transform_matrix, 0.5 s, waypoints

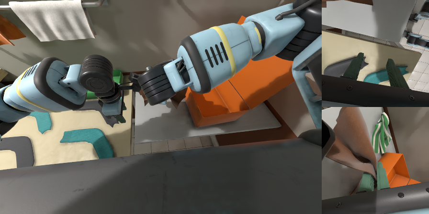R 492 -48 976, 67 -15 -72, 71 -16 69, 8. L 409 127 919, 1 0 -100, -100 -2 -1, 50. Base. Head -6 57. Camera 179 -7 1308, 54 -5 -84, -10 -99 0
right matrix: 0.219 0.707 0.673 0.492 0.976 -0.159 -0.150 -0.048 0.001 0.689 -0.725 0.976; gripper: 0.008
left matrix: 0.021 -1.000 0.008 0.409 -1.000 -0.021 -0.001 0.127 0.001 -0.008 -1.000 0.919; gripper: 0.050
base: 0.000 0.000 0.000
head: -0.101 0.999

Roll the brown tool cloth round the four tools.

right matrix: 0.273 0.726 0.631 0.493 0.962 -0.202 -0.183 -0.049 -0.006 0.657 -0.753 0.999
